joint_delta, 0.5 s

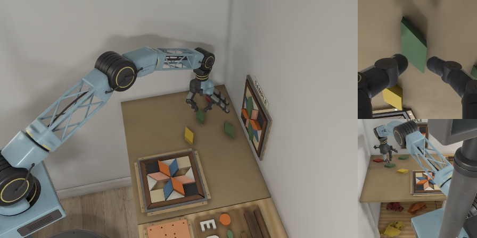R joints -15 70 -6 50 0 67 48, 918 172 68, -9 -12 -99, 81 -58 0, 25, tips 0 -25 176, 30 124 157, 0 23 178, -30 125 157. Torso joints 579. Base. Camera 255 -829 1376, 31 58 -76, 86 -51 -4

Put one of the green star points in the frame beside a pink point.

R500508500500500491500500t500500500i500500500m500499500r500500500 B500500500
